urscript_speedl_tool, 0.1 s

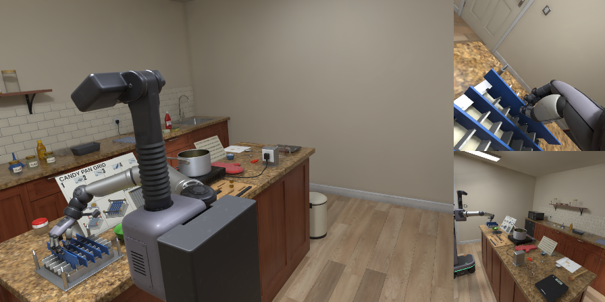R -612 567 954, -6 100 -7, -62 -9 -78, 0, tips 13 35 104, 20 44 105, 6 45 105, -9 36 47. Base. Camera 657, -2 26 97, 100 8 0

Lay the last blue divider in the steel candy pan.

speedl(in_tool([0.000, -0.003, 0.022, -0.01, -0.05, 0.00]), a=5)
rq_move(255)
set_thumb([0.000, 0.000, 0.000])
set_index([0.000, 0.000, 0.000])
set_middle([0.000, 0.000, 0.000])
set_ring([0.000, 0.000, 0.000])
set_base([0.000, 0.000, 0.00])
